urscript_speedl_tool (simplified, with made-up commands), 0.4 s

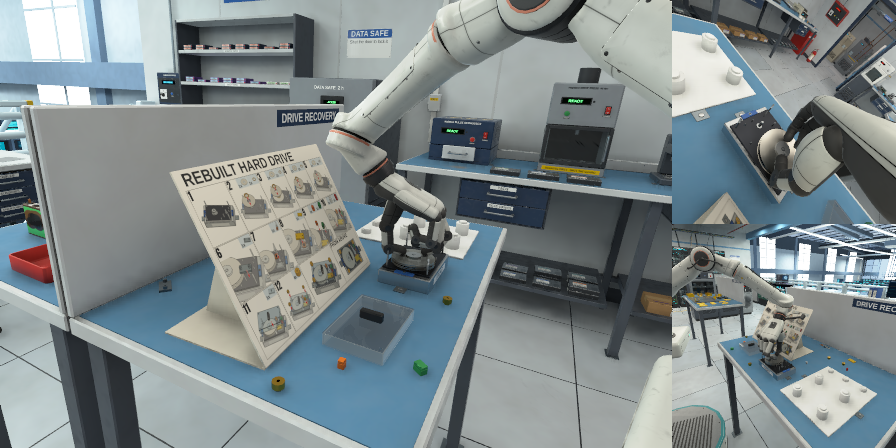R 180 327 796, 5 100 0, 100 -5 -5, 15, tips 24 41 155, 24 92 156, 9 62 105, -14 57 94, -30 56 84. Base. Camera 369, 1 31 95, 100 -4 0

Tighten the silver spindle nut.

speedl(in_tool([0.000, 0.000, 0.000, 0.00, 0.00, 0.00]), a=5)
rq_move(255)
set_thumb([0.003, 0.021, -0.011])
set_index([0.005, -0.029, -0.013])
set_middle([0.000, 0.000, -0.010])
set_ring([0.000, 0.000, -0.010])
set_little([0.001, 0.000, -0.006])
set_base([0.000, 0.000, 0.000])
